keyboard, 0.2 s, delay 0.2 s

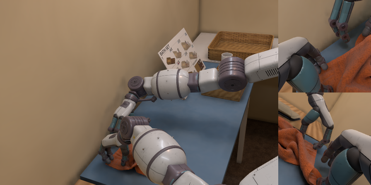R -154 858 1085, -23 90 -36, -50 -43 -75, 40, tips 21 28 153, 30 88 155, 6 88 154. L -165 868 939, -2 100 0, 88 2 -48, 42, tips 21 -27 154, 30 -89 155, 6 -89 155. Camera 1693, -4 50 86, 100 8 0

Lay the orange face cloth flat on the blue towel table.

R> z3 L> f2 x1
